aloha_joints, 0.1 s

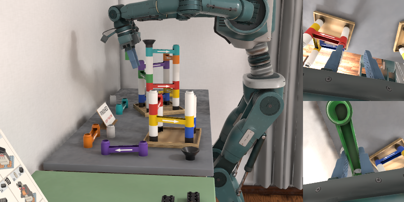R joints 89 31 -92 60 -89 87 -61, 600 -247 247, 1 0 -100, -100 2 -1, 23. L joints 100 48 -107 77 -73 99 27, 478 329 274, -31 0 -95, 0 -100 0, 45. Torso joints 417. Base. Camera 221 1924 486, 12 -97 -22, -99 -12 -1
[1.750, 0.843, -1.862, 1.345, -1.274, 1.726, 0.477, 0.41, 1.556, 0.544, -1.605, 1.039, -1.560, 1.521, -1.058, 0.21, 0.417, 0.000, 0.000, 0.000]

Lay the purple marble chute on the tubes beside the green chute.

[1.750, 0.844, -1.862, 1.344, -1.274, 1.726, 0.475, 0.41, 1.557, 0.543, -1.605, 1.039, -1.561, 1.522, -1.057, 0.00, 0.417, 0.000, 0.027, 0.000]
